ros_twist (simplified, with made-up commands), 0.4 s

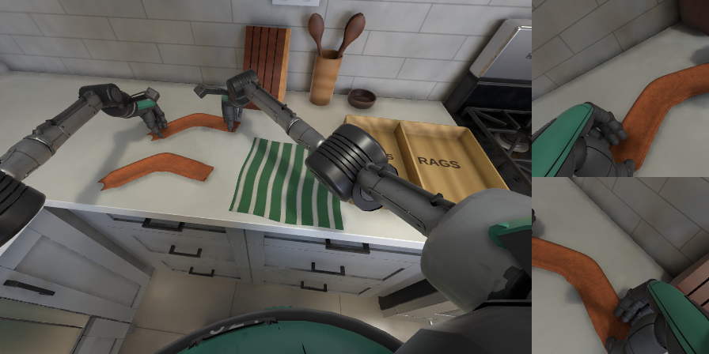R 706 -39 931, 2 13 -99, 100 5 3, 28, tips 15 25 125, 21 68 125, 4 68 126, -12 69 122, -28 71 109. L 723 181 930, 2 -14 -99, -99 15 -4, 28, tips 15 -25 124, 21 -68 125, 4 -68 125, -12 -69 122, -28 -71 109. Base. Camera 94 -18 1387, 61 -15 -78, -23 -97 1

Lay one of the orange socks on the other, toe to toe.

right_twist: {linear: {x: 0.000, y: 0.001, z: -0.012}, angular: {x: 0.00, y: 0.00, z: 0.00}}
right_gripper: {position: 0.024}
right_thumb: {thumb_x: 0.001, thumb_y: 0.007, thumb_z: -0.002}
right_index: {index_x: 0.000, index_y: -0.008, index_z: 0.000}
right_middle: {middle_x: 0.000, middle_y: -0.008, middle_z: -0.001}
right_ring: {ring_x: 0.000, ring_y: -0.007, ring_z: 0.000}
right_little: {little_x: 0.000, little_y: -0.007, little_z: 0.000}
left_twist: {linear: {x: 0.000, y: 0.002, z: -0.007}, angular: {x: 0.00, y: 0.00, z: 0.00}}
left_gripper: {position: 0.024}
left_thumb: {thumb_x: 0.001, thumb_y: -0.007, thumb_z: -0.002}
left_index: {index_x: 0.000, index_y: 0.008, index_z: 0.000}
left_middle: {middle_x: 0.000, middle_y: 0.008, middle_z: -0.001}
left_ring: {ring_x: 0.000, ring_y: 0.008, ring_z: 0.000}
left_little: {little_x: 0.000, little_y: 0.007, little_z: 0.000}
cmd_vel: {linear: {x: 0.000, y: 0.000}, angular: {z: 0.000}}
